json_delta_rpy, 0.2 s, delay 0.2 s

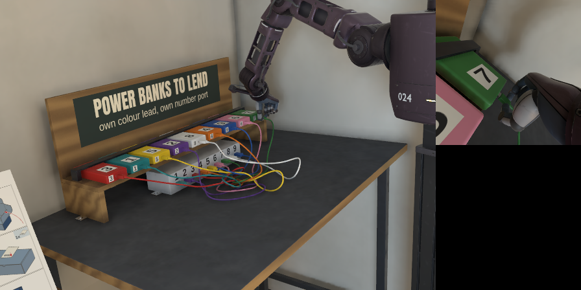R 36 -652 934, -5 -11 -99, -91 -41 9, 2, tips 16 28 91, 16 47 91, 5 38 53, -9 36 47, -18 35 43. Base. Camera 960 604 1322, -48 -83 -29, -85 52 -9

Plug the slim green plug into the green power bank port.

{"arm": {"position": {"x": 1.4, "y": -2.0, "z": 0.8}, "rotation": {"roll": -5.2, "pitch": -3.8, "yaw": 0.2}, "grip": 0.00, "thumb": {"thumb_x": 0.0, "thumb_y": 4.9, "thumb_z": -3.8}, "index": {"index_x": 0.8, "index_y": -4.0, "index_z": -3.6}}}
